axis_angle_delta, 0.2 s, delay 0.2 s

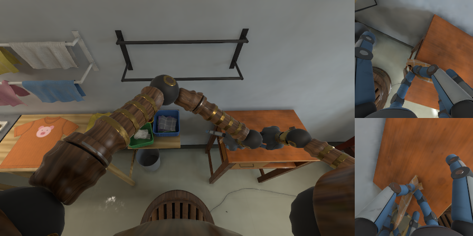R 507 -514 81, 47 1 -88, -83 33 -44, 0, tips 0 -10 178, 115 0 177, 1 9 177, -116 0 177. L 503 -313 81, 47 1 -88, 84 -33 44, 0, tips 0 11 179, 128 0 171, -1 -9 177, -128 0 171. Base. Head 0 54. Camera 108 -6 860, 58 0 -82, 0 -100 0

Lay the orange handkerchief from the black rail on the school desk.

right position: -4.4 -0.1 -2.5; rotation: -0.01 -0.90 0.44 1.0; gripper: 0.0; thumb: 0.0 0.6 -0.4; index: 0.0 0.0 0.0; middle: -0.1 -0.8 -0.5; ring: 0.0 0.0 0.0
left position: -4.5 -0.1 -2.6; rotation: 0.14 -0.99 -0.04 0.6; thumb: 0.0 -0.3 -0.2; index: 0.0 0.0 0.0; middle: 0.1 0.3 -0.2; ring: 0.0 0.0 0.0
